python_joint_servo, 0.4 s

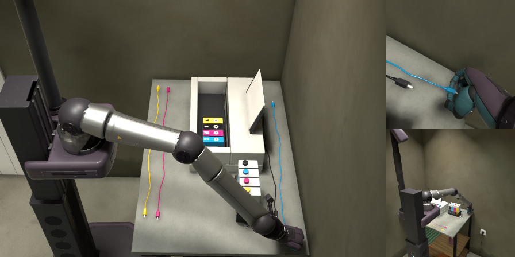R joints 17 96 -13 36 71 27 -64, 750 -174 -6, 1 17 -99, 100 -5 0, 1, tips 17 35 105, 21 57 106, 6 45 64, -10 41 58, -21 40 52. Torso joints 844. Base. Camera 403 -985 1448, 1 69 -73, 100 -1 0
arm.servo_j([0.291, 1.669, -0.220, 0.632, 1.232, 0.471, -1.124])
arm.gripper.move(0.001)
arm.move_thumb(0.017, 0.035, 0.105)
arm.move_index(0.021, 0.057, 0.106)
arm.move_middle(0.006, 0.045, 0.064)
arm.move_ring(-0.010, 0.041, 0.058)
arm.move_little(-0.021, 0.040, 0.052)
torso.move(0.844)
base.move(0.000, 0.000, 0.000)

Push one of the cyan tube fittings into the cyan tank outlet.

arm.servo_j([0.289, 1.566, -0.195, 0.753, 1.238, 0.464, -1.167])
arm.gripper.move(0.000)
arm.move_thumb(0.019, 0.048, 0.098)
arm.move_index(0.021, 0.044, 0.101)
arm.move_middle(0.006, 0.046, 0.061)
arm.move_ring(-0.011, 0.042, 0.056)
arm.move_little(-0.021, 0.042, 0.050)
